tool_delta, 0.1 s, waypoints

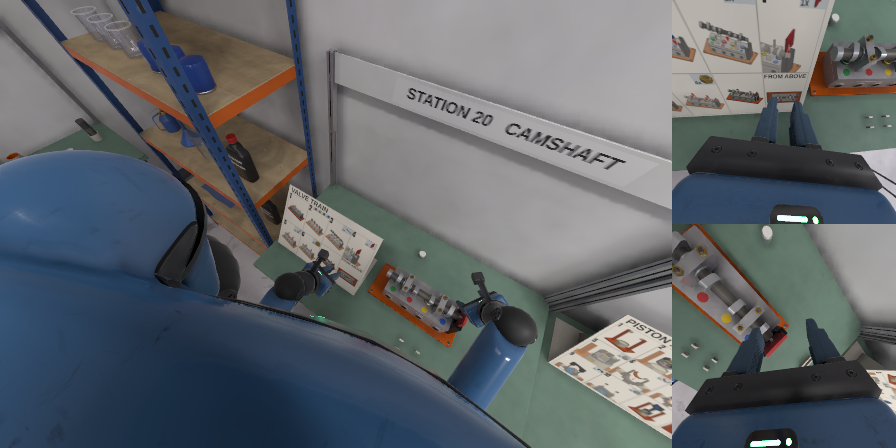R 410 699 157, 21 88 42, 86 -37 35, 60. L -9 727 253, 48 76 44, 67 0 -74, 21. Base. Camera 936, 0 85 52, 100 0 0

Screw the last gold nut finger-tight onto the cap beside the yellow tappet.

R496511483489506501503 L500499501499500501500 B500500501
